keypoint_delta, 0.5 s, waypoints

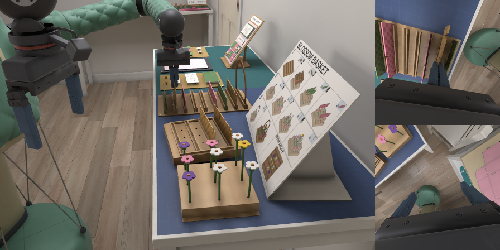R -225 249 470, 0 100 0, -26 0 -97, 110. L -58 420 1066, 0 100 0, -100 0 -10, 1. Camera 516, -1 48 87, 100 3 0

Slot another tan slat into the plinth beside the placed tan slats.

R501501499499500500499500500 L542472313504499502495499504
